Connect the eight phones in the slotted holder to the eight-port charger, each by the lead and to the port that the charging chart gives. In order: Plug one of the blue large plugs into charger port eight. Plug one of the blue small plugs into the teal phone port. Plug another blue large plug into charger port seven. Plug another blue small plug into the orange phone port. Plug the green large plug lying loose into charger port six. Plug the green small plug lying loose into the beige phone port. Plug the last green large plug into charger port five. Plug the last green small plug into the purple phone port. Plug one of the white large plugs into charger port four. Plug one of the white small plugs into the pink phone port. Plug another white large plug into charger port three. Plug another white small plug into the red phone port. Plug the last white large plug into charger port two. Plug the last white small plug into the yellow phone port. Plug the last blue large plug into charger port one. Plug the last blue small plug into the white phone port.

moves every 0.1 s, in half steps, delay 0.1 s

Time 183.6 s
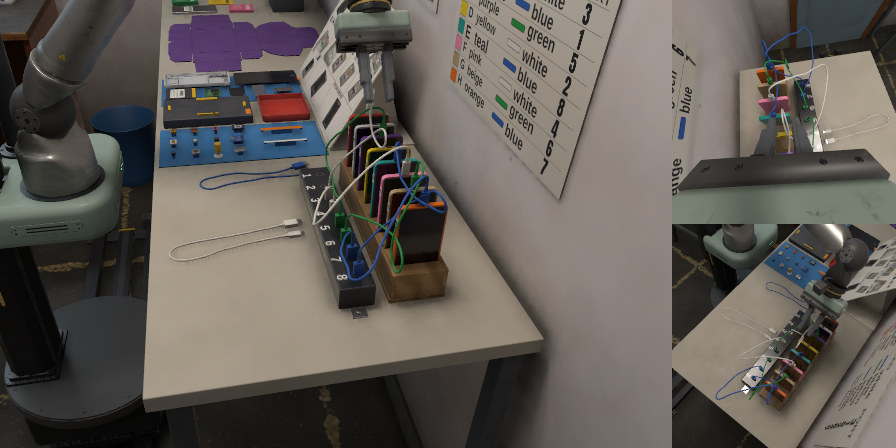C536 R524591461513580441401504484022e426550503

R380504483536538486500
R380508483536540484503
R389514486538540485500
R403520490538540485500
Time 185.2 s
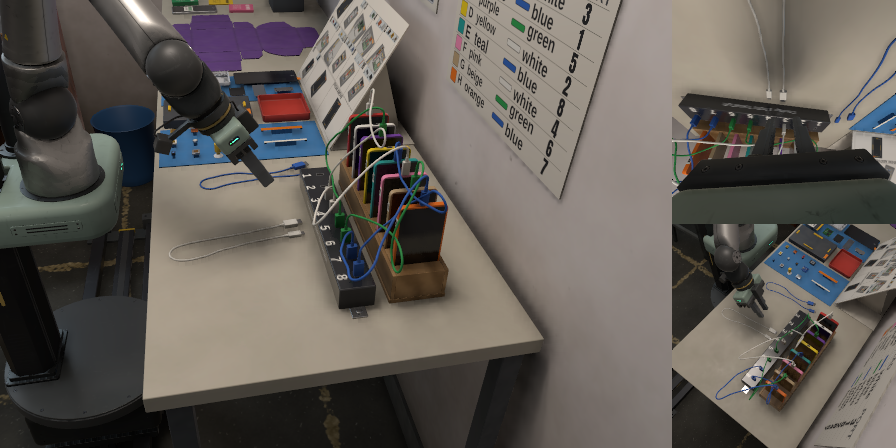C536 R482631460553583517460507591025e389534496

R536558508513512490500
R529534509
R516514508
R506504502
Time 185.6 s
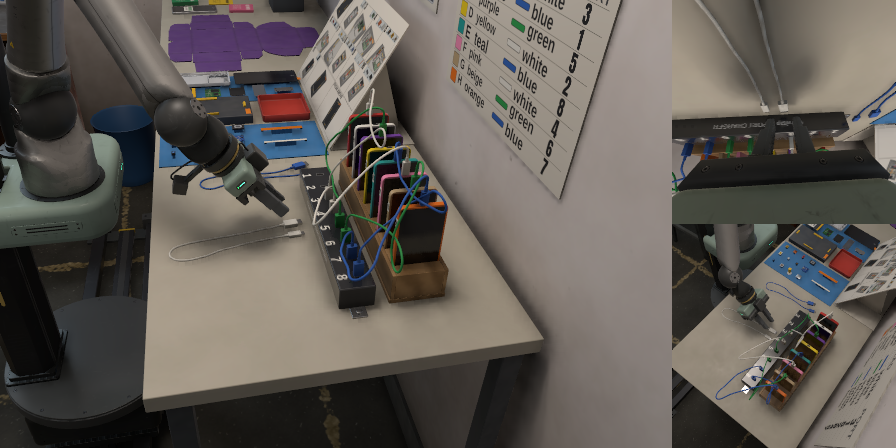C536 R489644462561577519470500595025e398538488

hold
hold
hold
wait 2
R506510502500496500500
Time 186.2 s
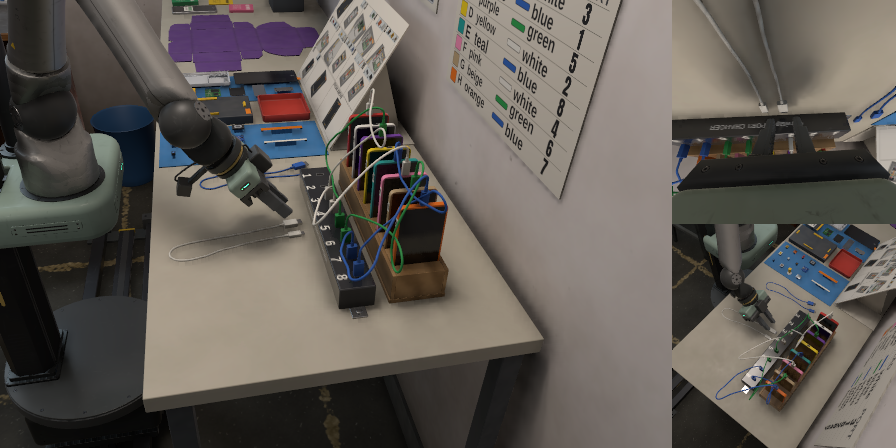C536 R490644462561577519470500595025e398538488

R509522506500494500500
R510528506500494500500
R509528506500496500500
R505524504
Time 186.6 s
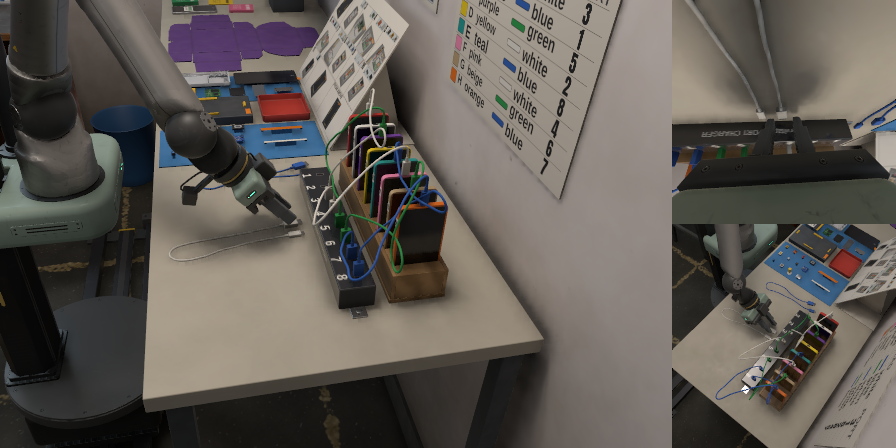C536 R491649463561577521466500594025e401540485

R501516503
R500508500500498500500
hold
hold
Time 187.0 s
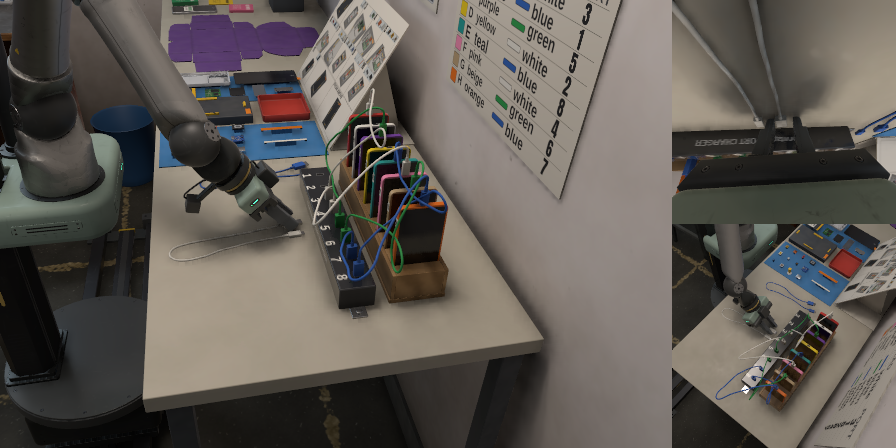C536 R492652463560577522465500594025e403542483

R500500500500500500475
hold
hold
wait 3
R484492496
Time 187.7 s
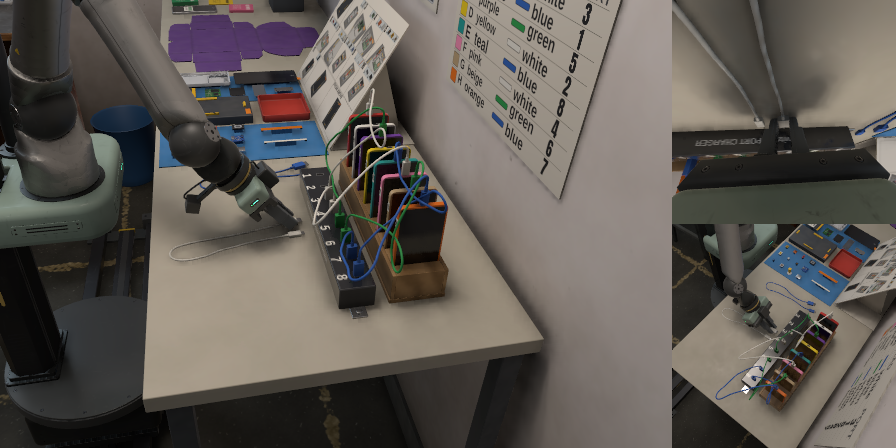C536 R492652463560577522465500594015e403542483

R467482491497498501500
R439484485492494503500
R417490482487492506500
R405488484481488510500
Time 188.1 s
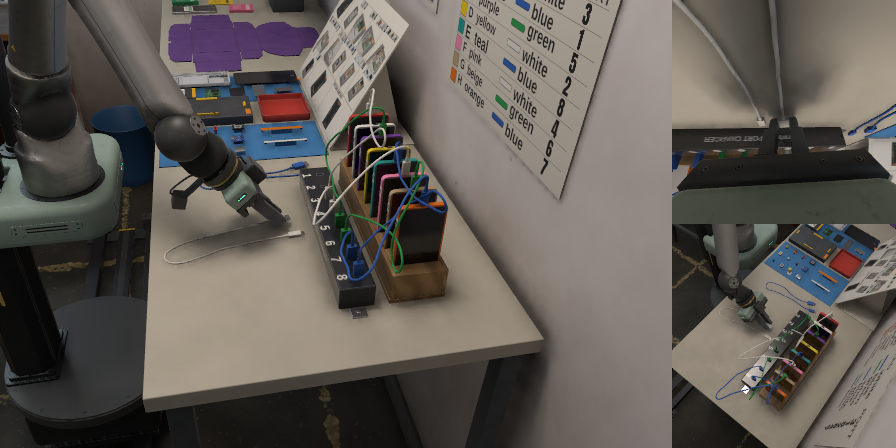C536 R482649461558578521463503593015e395537487

R412480495476482512500
R440464521470476516500
R471448547462472520500
R488444558460472521500
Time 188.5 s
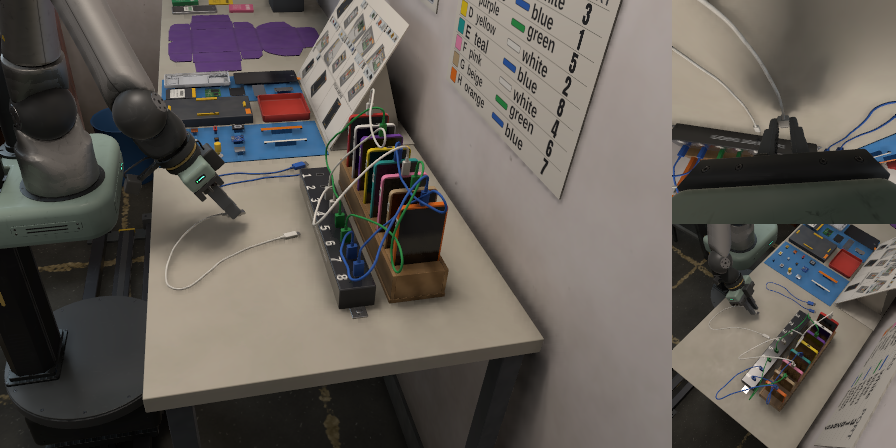C536 R467644461550585514451515586015e386533497

R494442558460472519500
R496442559460472519500
R495442561460470519500
R499448558460470519500
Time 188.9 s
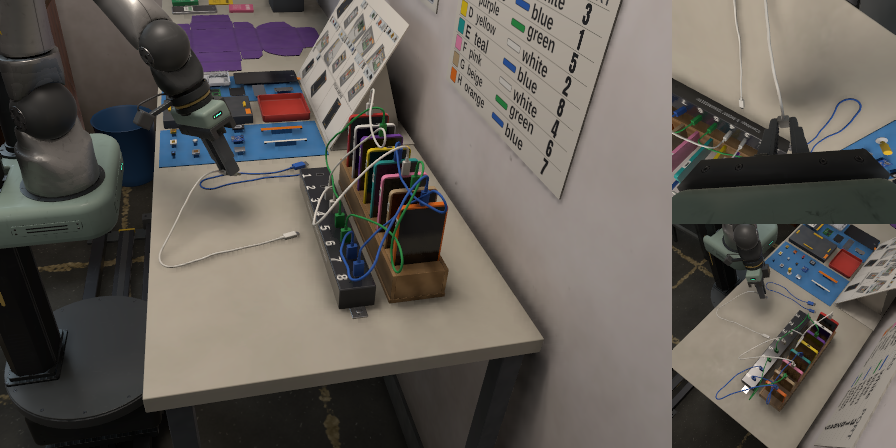C536 R464632474536593495431530566015e374531511

R504456551460472519500
R512466539460472519500
R519478527460472519500
R528492515460472519500
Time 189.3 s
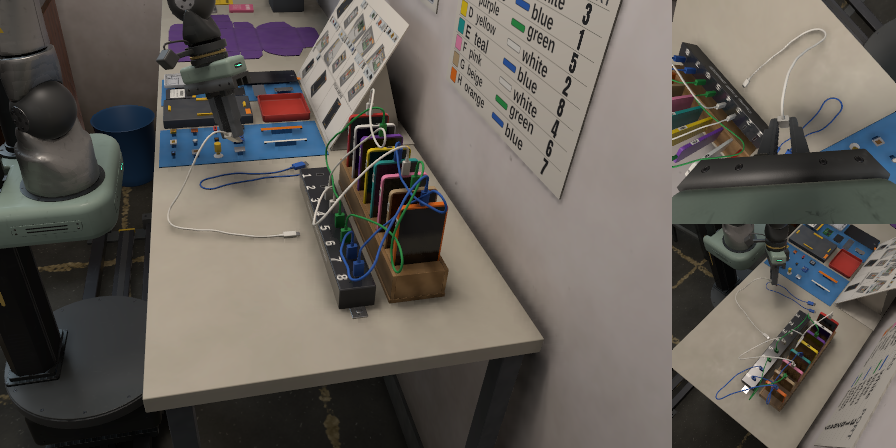C536 R465622486526593473415535539015e369530516

R536502506460472519500
R544512498460470519500
R549520491458470518500
R555524487458472518500e587516465
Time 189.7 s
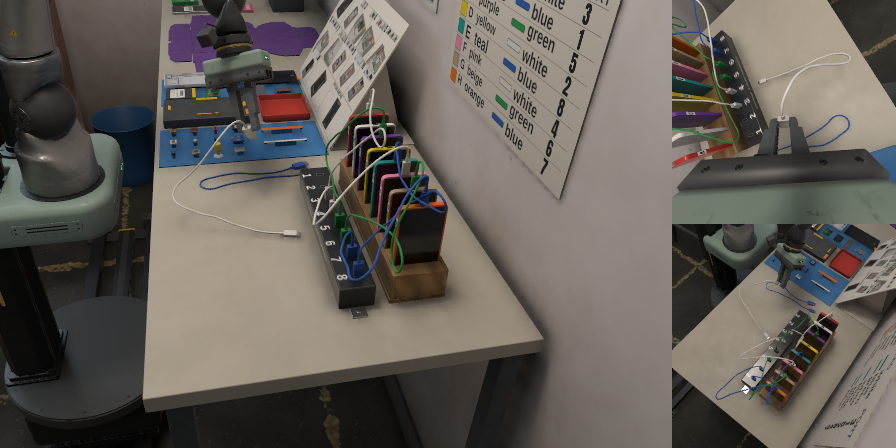C536 R474622487520583448404526505015e385532511

R563530482461472517500
R576538470464474516500
R586544467469476514500
R583540475477482510500
